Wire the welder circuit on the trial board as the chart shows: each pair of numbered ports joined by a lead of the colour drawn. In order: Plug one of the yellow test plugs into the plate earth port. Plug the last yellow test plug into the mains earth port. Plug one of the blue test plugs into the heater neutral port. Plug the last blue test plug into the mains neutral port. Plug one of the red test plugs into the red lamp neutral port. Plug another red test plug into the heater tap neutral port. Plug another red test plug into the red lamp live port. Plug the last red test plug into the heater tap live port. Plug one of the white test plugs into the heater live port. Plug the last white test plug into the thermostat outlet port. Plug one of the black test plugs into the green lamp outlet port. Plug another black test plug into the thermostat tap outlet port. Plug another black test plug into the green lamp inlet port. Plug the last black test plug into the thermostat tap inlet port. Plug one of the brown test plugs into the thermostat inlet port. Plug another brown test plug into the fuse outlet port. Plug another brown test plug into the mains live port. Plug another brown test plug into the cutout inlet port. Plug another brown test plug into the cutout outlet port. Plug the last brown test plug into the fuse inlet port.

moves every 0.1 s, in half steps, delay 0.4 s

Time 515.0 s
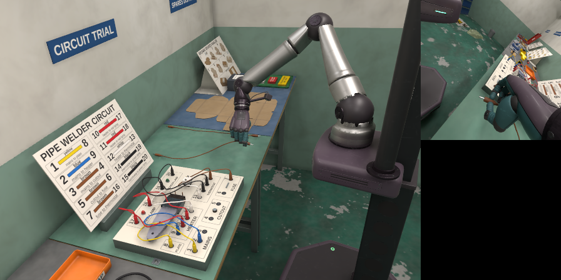C531 R523667537496600494483494402000t518535606i519555608m507544566r490542558l479541553e598567567

R520382495503478544500t501506497r500500499
R519382497503478544500
R517382496503478544500
R517386496502480542500
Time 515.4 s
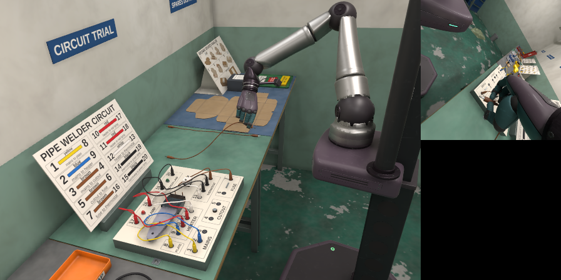C531 R525648537472596495497494400000t518535606i519555608m507545563r490543557l478542552e615560560

R516400496501482537500
R506420500501486531500
R474444512499488529500e510520519
R440462526496490526500
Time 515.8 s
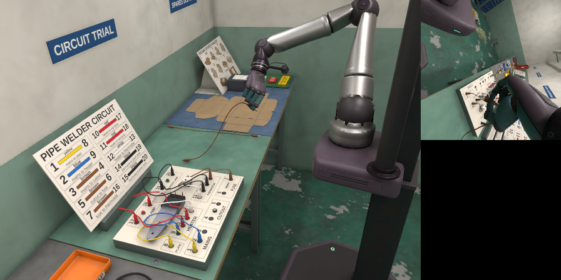C531 R527628536450586492510497401000t518535606i519555608m507545563r490543556l478541551e629557554

R413474536495490528500t500504498i501496497
R402478539493492529500t500502499i501497498m500499501r500500501l501500501
R399480541493492529500m500499502r500500502
R402480539493492529500t500503499l501499502
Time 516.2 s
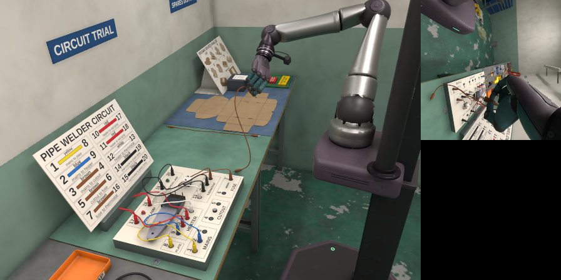C531 R524616537436576488518500402000t518535606i519555608m507545563r490543556l478541551e633560555

R416484533496494524500m500500502
R434484525497496520500
R462476513
R482466506r500499501
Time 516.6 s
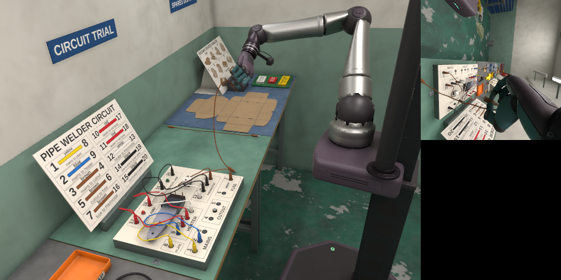C531 R507612544426564481524499403000t518535606i519555608m507544565r490542558l479541552e622569568

R496460501t501503499l500500501
R500458498m500500501
R502458499e497482487
R500458498e497482487
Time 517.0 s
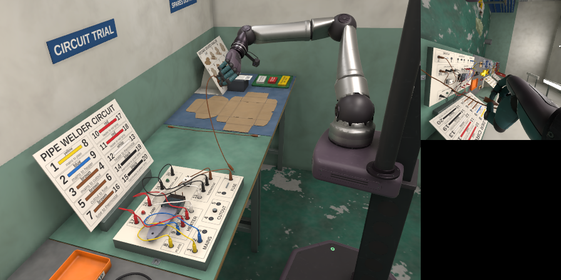C531 R498609547421558479526500403000t518535606i519555608m507544566r490542559l479540553e616573572

R500470498e499486489
hold
R502494499
hold
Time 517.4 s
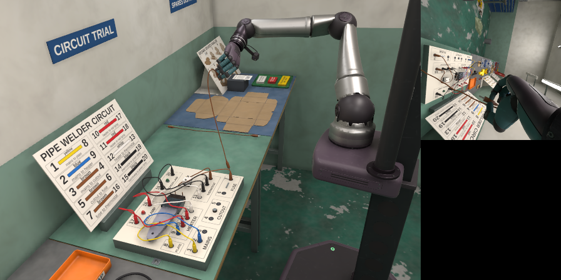C531 R497602547421558479525500403000t518535606i519555608m507544567r490542559l478540554e615570570

hold
Re500510506
Re501524519
Re501538527
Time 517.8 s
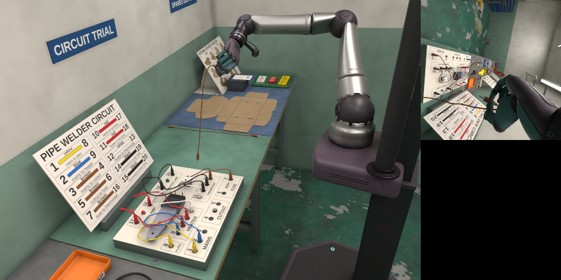C531 R497600547421558479525500403000t518535606i519555608m507544567r490542559l478540554e615569569

hold
hold
hold
hold
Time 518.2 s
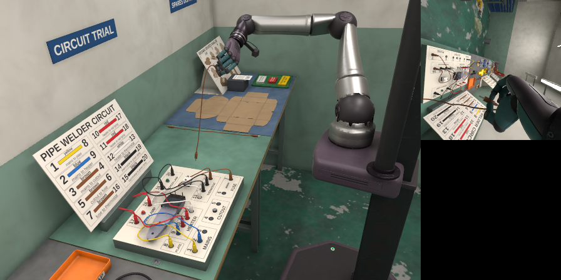C531 R497600547421558479525500403000t518535606i519555608m507544567r490542559l478540554e616572571

hold
hold
hold
hold
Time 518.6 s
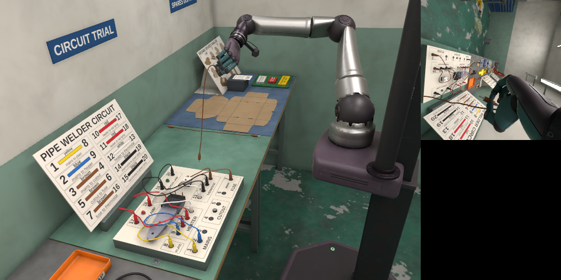C531 R497600547421558479525500403000t518535606i519555608m507544567r490542559l478540554e616574573

hold
hold
hold
hold
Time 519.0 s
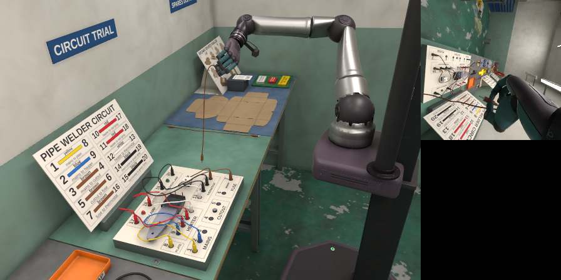C531 R497600547421558479525500403000t518535606i519555608m507544567r490542559l478540554e616574573

hold
hold
hold
hold
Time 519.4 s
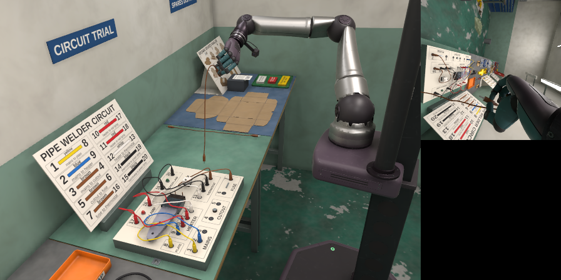C531 R497600547421558479525500403000t518535606i519555608m507544567r490542559l478540554e616574573

hold
hold
hold
hold
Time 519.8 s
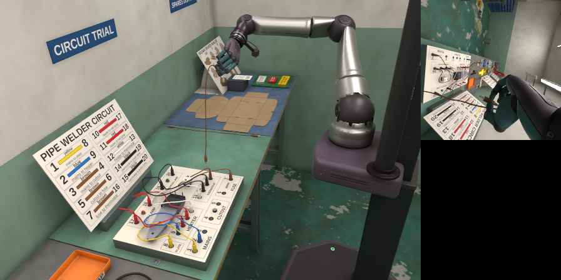C531 R497600547421558479525500403000t518535606i519555608m507544567r490542559l478540554e616574573

hold
hold
hold
hold
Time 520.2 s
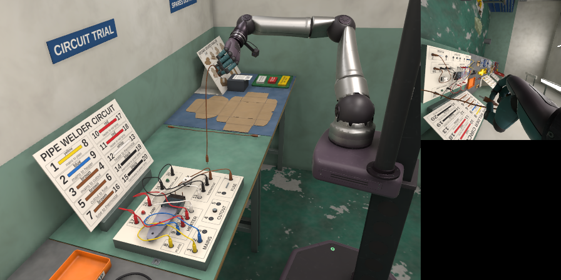C531 R497600547421558479525500403000t518535606i519555608m507544567r490542559l478540554e616574573

hold
hold
hold
hold
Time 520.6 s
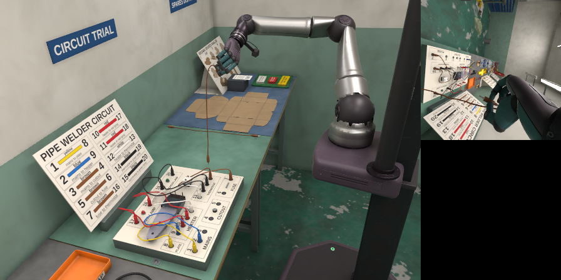C531 R497600547421558479525500403000t518535606i519555608m507544567r490542559l478540554e616574573

hold
hold
R508472494500498500500
R513446489500496500500
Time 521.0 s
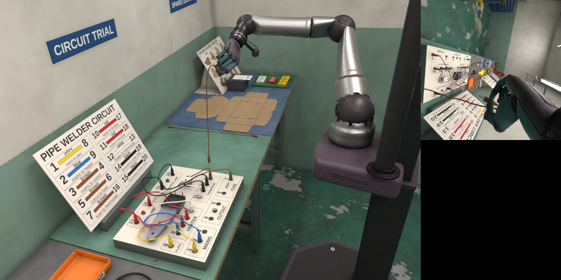C531 R497600547421558479525500403000t518535606i519555608m507544567r490542559l478540554e616574573

R523424481500492502500
R530420472500490500500
R536418464500488500500
R540422454500486500500
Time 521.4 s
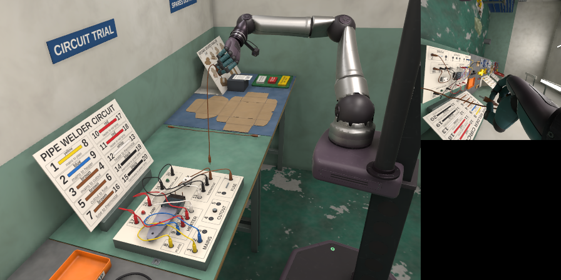C531 R498597547421558479526500403000t518535606i519555608m507544567r490542559l478540554e616573572

R541442444500486500500
R541466434500486500500
R540486421500484500500i500497499
R536494412500484500500
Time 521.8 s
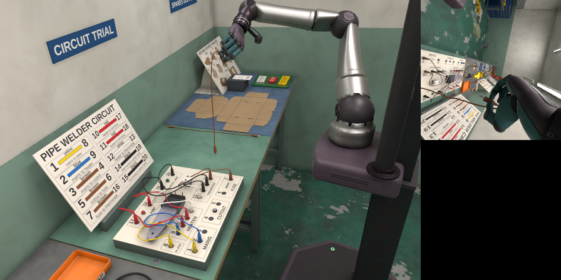C531 R503583541423557474532500405000t518535606i519555608m507544567r490542559l478540554e617569569

R535498400500484500500
R531500390500486500500
R526500389500486500500
R519500391500488500500
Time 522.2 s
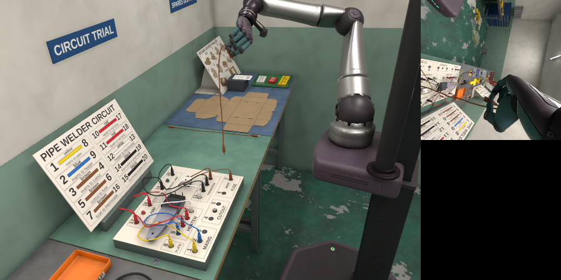C531 R510579529425558467540500408000t518535606i519555608m507544567r490542559l478540554e620567566

R511498400e491482485
R503500406500494502500e486478482
R497500415
R494500424
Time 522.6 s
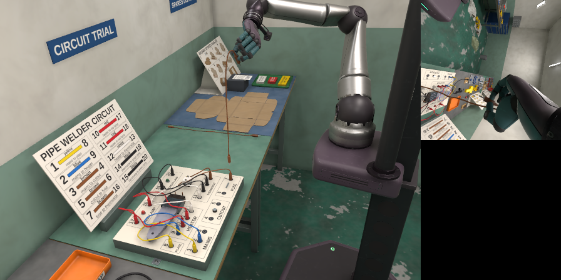C531 R514579511428558462547500412000t518535606i519555608m507544567r490542559l478540554e621565564

R491498436498498500500
R492498449
R494498459
R497500470
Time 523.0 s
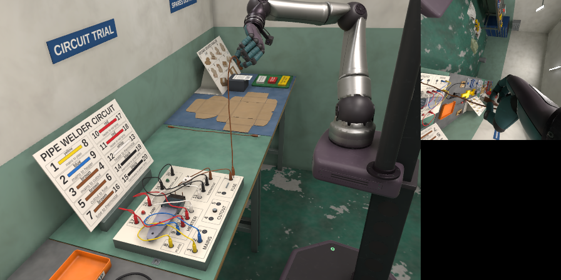C531 R514579497429557460549501413000t518535606i519555608m507544567r490542559l478540554e619561561

R499498481
hold
hold
hold
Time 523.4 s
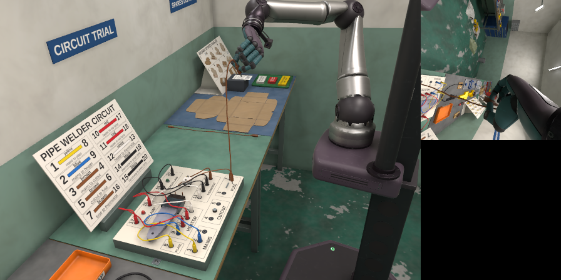C531 R512579489429558459550500413000t518535606i519555608m507544567r490542559l478540554e616559560

hold
hold
R502538500e503504505
R498574501
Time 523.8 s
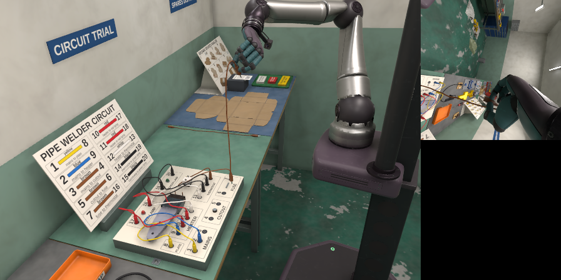C531 R512579488429557459550500413000t518535606i519555608m507544567r490542559l478540554e615559560

R482596506
R462592511
R435578519502502500500t501504498
R413566526502504500500t501505498i501496498m500500499r500500499l500500499
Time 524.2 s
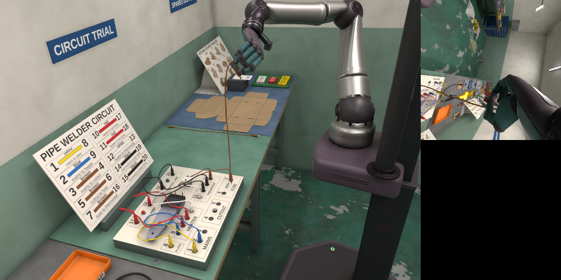C531 R512584488429557459550500413000t518535606i519555608m507544567r490542559l478540554e615560560

R395560534500510502500m500500498r500501498l500501498e417520512
R388560536499518504500t500506497i501495497m500500497
R388564536499524504500i501494496r500501498
R392570529499528504500l500500499
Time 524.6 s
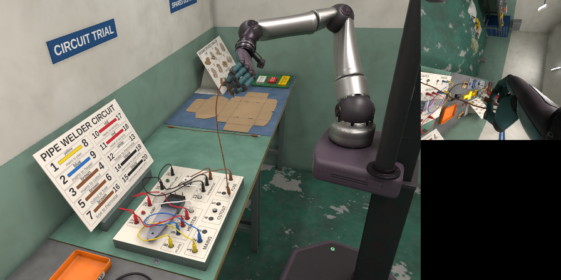C531 R502598491429557460549500413000t519535606i519555608m507544567r490542559l478540554e606564565

R399580510499524504500m500501499
R408592487499520504500
R425600461
R440606442501508502500
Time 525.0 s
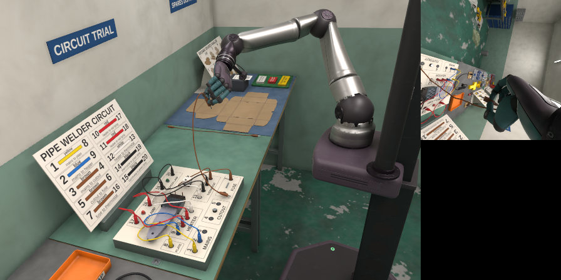C531 R483609497424556467539500408000t519536606i519555608m507544564r490543557l478541552e592568567

R451608430
R459608426500502502500
R466608419496502501500
R478606414492500498500
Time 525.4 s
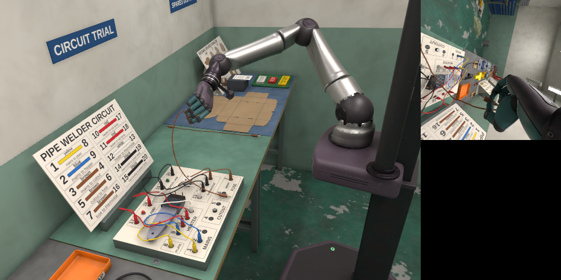C531 R469625493421555473532500405000t519536606i519555608m507545563r490543557l478541551e578576567

R497600406487500495500
R516590401481500493500
R536582398473500491500
R548572397469500492500
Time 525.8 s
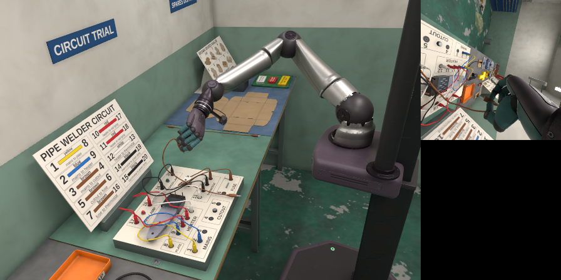C531 R462643480420554473530498405000t519536606i519555608m507545563r490543557l478541551e563587566

R557568395466500489500i501495497r499501499l500501500
R559566397466500489500t500503499i500497498
R552568406469500490500t500502499m500499501r500500501l501500501
R544570422475500494500m500499502r500499502l501499502
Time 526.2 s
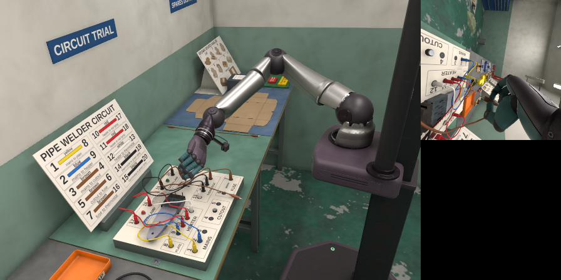C531 R466658463423554466530484406000t519536606i519555608m507545563r490543557l478541551e554605566

R529562450483500496500m500499503r500499502
R516550475r500499502
R508530494
hold
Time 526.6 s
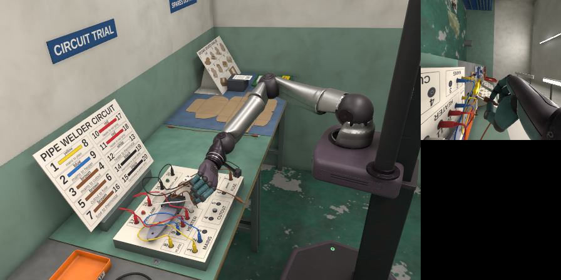C531 R474670447426551457529466410000t518535606i519555608m507544564r490543557l478541552e550630566

hold
hold
hold
hold
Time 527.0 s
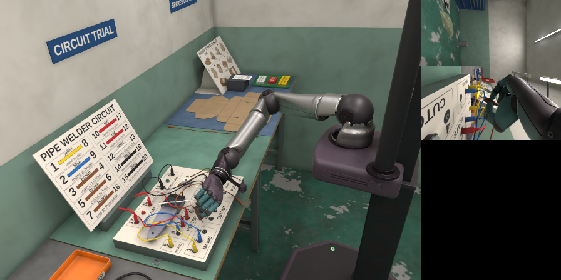C531 R476676443426550455528462412000t518535606i519555608m507544566r490542559l478541553e551641564

hold
R501496502
hold
hold
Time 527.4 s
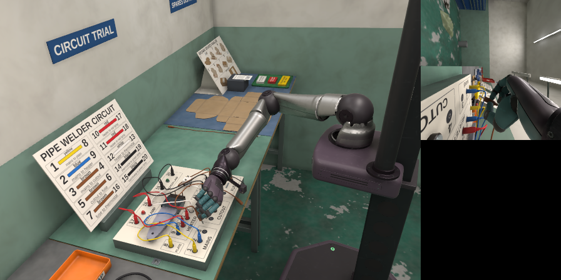C531 R476677443426550455528462412000t518535606i519555608m507544566r490542559l478541553e551641564

hold
R503504497515500506500t501503499m500500501l500499501
R504510493529500509500i501496498m499500500
R505514489538500512500m500500499r500500499l500500499
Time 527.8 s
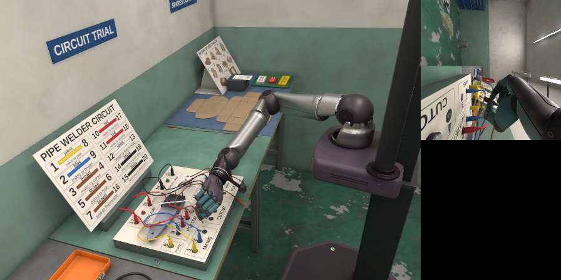C531 R476676444426550455528462412000t518535606i519555608m507544566r490542559l478541553e551640565

R503514486542500513500t500504498
R503518488542500513500
R502520490540500514500m500501499r500501499
R503520495527500509500t500504499
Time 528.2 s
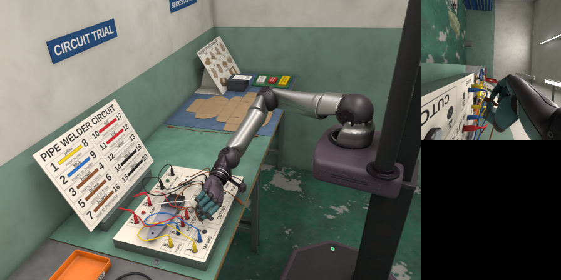C531 R476678443424553461530474408000t519535606i519555608m506544566r490542559l478540554e547631562

R503518497515500506500
hold
R502504500
hold
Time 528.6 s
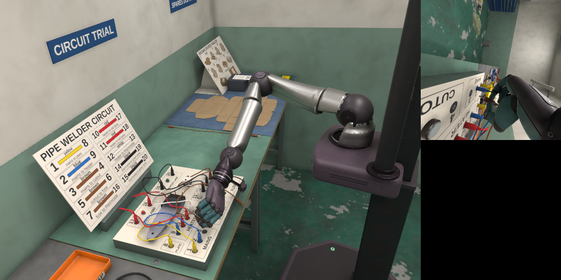C531 R476682441421554473531497405000t519535606i519555608m507545565r490542558l478541552e540614554

hold
R504498501
R506498500
R508502500
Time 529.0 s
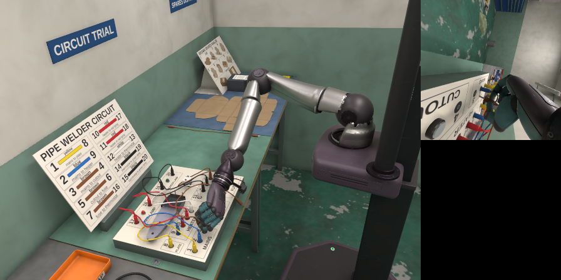C531 R476683441420554474531500405000t518535606i519555608m507545565r490543558l478541552e539613553

R508504502
R508508502
R505508503
R506508501
R506506501
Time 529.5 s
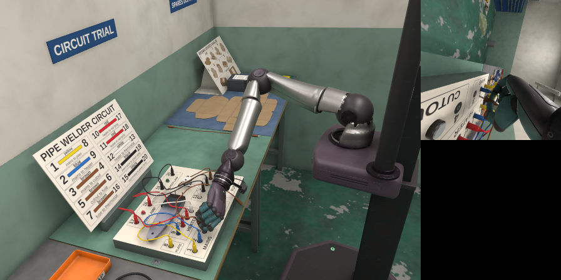C531 R477683441420554474531500405000t518535606i519555608m507545565r490543558l478541552e539613553

R508506502
R507504504
R505504503
hold
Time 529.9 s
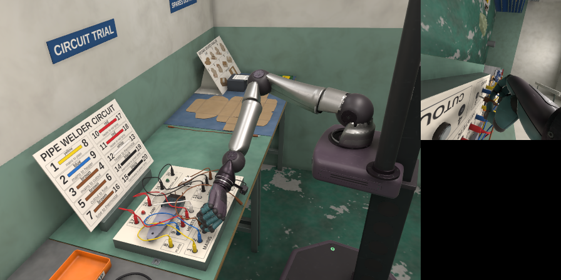C531 R477685442420554474531500405000t518535606i519555608m507545565r490543558l478541552e539615553

R508500502
R511500505
R515500506t501504498
R515500506t501505498i501494497m500500499r500500499l501501499
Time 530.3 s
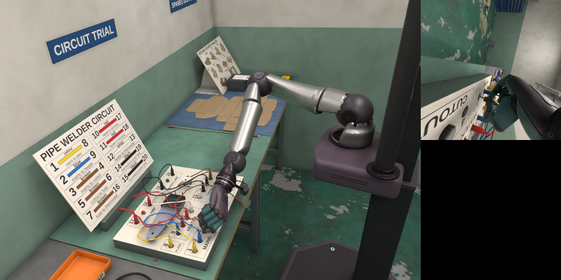C531 R478686442420554474531500405000t518535606i519555608m507545565r490543558l478541552e539616554

R514500503t501504498i501495497
R510502502t501505498i501494497m500500499l500501499
R505502503t501504498i501495497
R501504504500500498500
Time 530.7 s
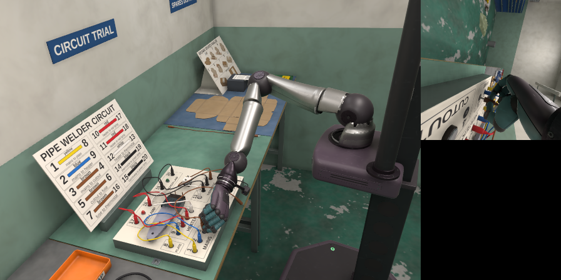C531 R479686442420554474531500405000t518535606i519556608m507545565r490543558l478541552e540616555

R498504501502500490500t501505498i501494497
R496504499507500481500t501506497i501493496
R499502498509500473500t501507497r500501499
R501502496510500469500t501508496i501492495m500500499
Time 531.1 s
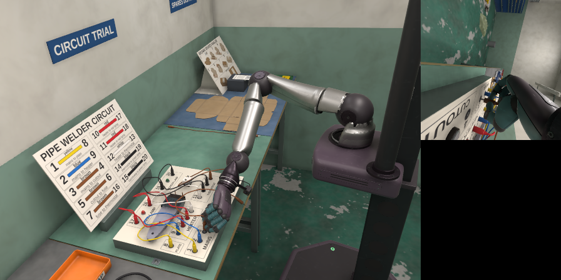C531 R480686443420554474531500405000t518535607i519556608m507545563r490543557l478542551e540616555

R500500498511500466500t502509496i502491495
R502500500510500467500
R500500502508500475500t501509495
R501498502t500508496i501492496
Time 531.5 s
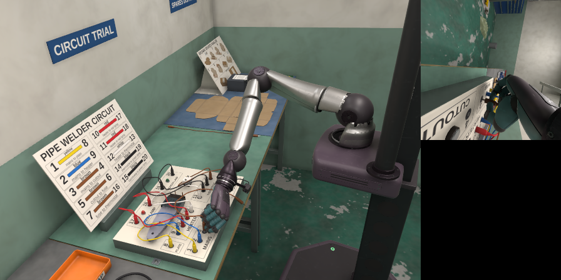C531 R480687443426563476531500405000t518535606i519556608m507545563r490543556l478542551e538605549

Rt500507496
Rt500506497i500493496
Rt501507496i501492495
Rt501506497i501493496
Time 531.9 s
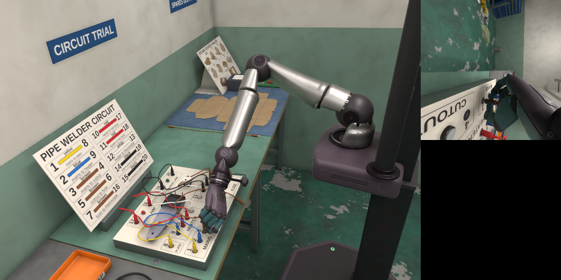C531 R480688443438576480531500405000t518535607i520556608m507545563r490543556l478542551e536594540

Rt500505498i501495497m500500501
Rt500501499i500500498m500499504r500498503l501498502
R502496500t500495501i499507499m500499506r500497507l501498506
Rt500493500i499509499m500498508r500498506l501498507
